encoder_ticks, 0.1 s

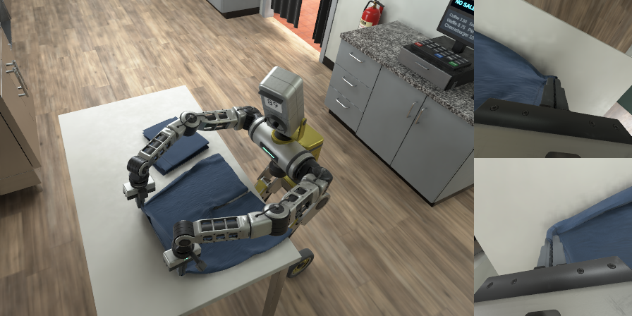R joints 105 11 -113 41 -69 81 -63, 632 -144 851, 14 0 -99, -99 0 -14, 3. L joints 105 19 -104 44 -77 86 -66, 630 201 870, 14 0 -99, 99 0 14, 2. Torso joints 233. Base. Camera 789 707 1937, -41 -56 -72, -82 56 3
3244,2168,763,2513,1262,2975,1335,3,3238,2262,859,2549,1174,3025,1298,2,233,0,0,2048

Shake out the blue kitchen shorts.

3244,2167,762,2512,1262,2975,1335,0,3238,2262,859,2548,1174,3026,1297,0,233,0,0,2048
